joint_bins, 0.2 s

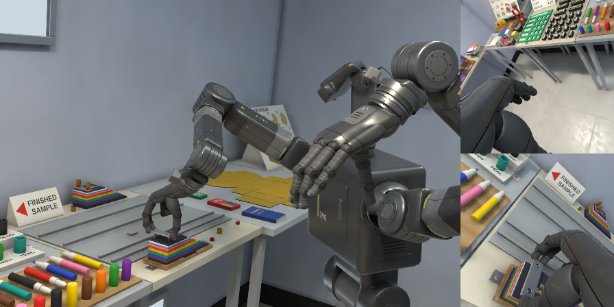R joints 126 21 -116 108 83 -93 130, 488 -118 88, 0 0 -100, 66 -75 0, 53, tips 15 12 125, 24 80 125, 6 80 126, -10 42 56, -22 42 51. L joints 19 112 24 88 110 -89 7, 382 494 354, 0 0 -100, -100 0 0, 96, tips 15 12 123, 21 -106 124, 4 -106 125, -13 -107 122, -28 -104 102. Torso joints 212. Base. Camera 788 1195 556, -32 -93 -19, -95 31 10

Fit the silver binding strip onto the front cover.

127 128 128 128 127 128 128 103 128 128 128 128 128 128 128 128 128 128 128 128 128 128 128 128 128 128 128 128 128 128 255 128 128 128 128 128 128 128 128 128 128 128 128 128 128 128 128 128 128 128
